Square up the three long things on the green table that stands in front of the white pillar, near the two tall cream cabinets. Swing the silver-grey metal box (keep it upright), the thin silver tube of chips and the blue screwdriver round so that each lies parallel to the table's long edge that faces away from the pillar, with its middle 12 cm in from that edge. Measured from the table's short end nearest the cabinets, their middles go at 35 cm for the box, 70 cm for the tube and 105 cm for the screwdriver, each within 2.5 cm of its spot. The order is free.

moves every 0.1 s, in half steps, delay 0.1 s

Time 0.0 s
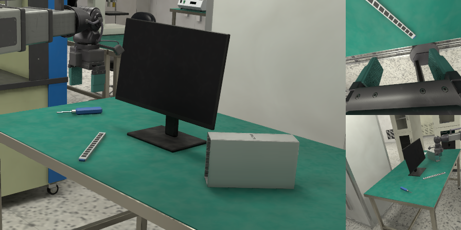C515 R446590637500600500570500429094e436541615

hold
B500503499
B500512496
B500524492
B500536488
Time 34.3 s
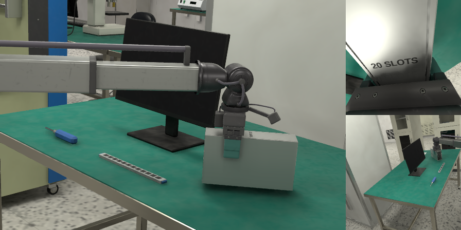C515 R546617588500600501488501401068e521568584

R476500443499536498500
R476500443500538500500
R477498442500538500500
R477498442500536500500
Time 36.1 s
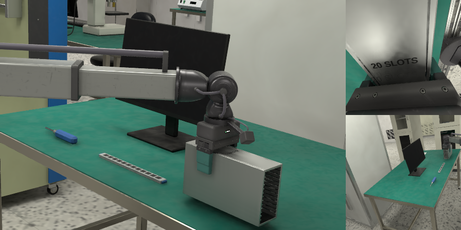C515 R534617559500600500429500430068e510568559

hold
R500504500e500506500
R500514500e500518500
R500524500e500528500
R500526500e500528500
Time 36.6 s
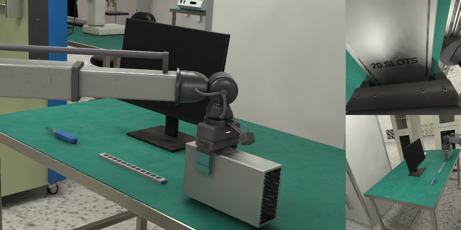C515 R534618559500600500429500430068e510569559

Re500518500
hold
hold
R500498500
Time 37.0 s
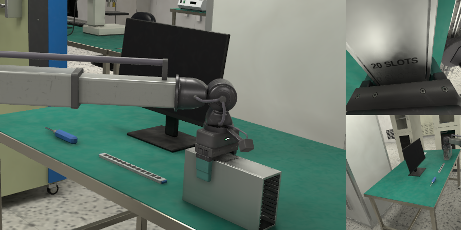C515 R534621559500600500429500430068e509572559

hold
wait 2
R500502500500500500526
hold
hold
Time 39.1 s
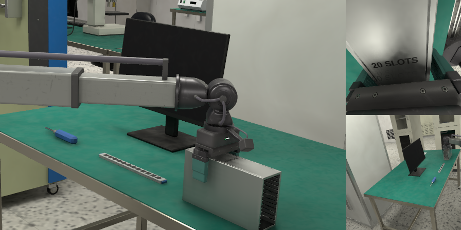C515 R534620559500600500429500430094e510572559

R500448500e498456501
R500438500e497452499
R500438500e497452499
R500440500e497454499
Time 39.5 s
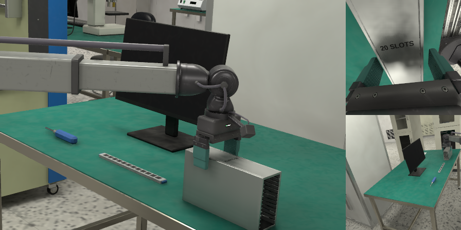C515 R534612559500600500429500430094e510563559

R500440500e498452501
R500440500e498454501
R500440500e498454501
R500440500e497454499
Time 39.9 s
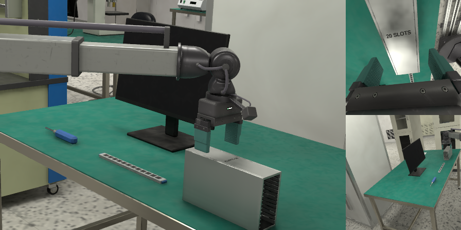C515 R534602559500600500429500430094e510553559

R500442500e497454499
R500442500e497454499
R500450500e498454501
R500462500e498462501
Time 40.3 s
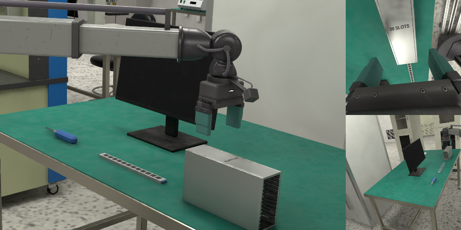C515 R534592559500600500429500430094e510543559

hold
hold
hold
hold
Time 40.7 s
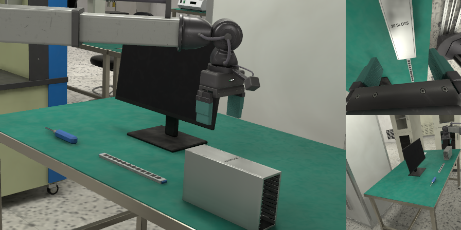C515 R534587559500600500429500430094e510538559

hold
hold
hold
hold
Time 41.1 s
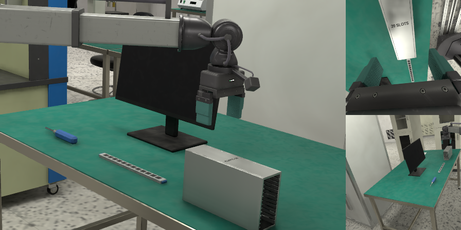C515 R534587559500600500429500430094e510538559

hold
hold
hold
hold
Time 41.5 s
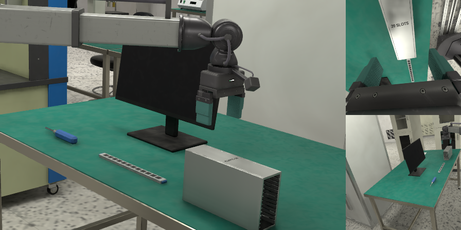C515 R534587559500600500429500430094e510538559

done
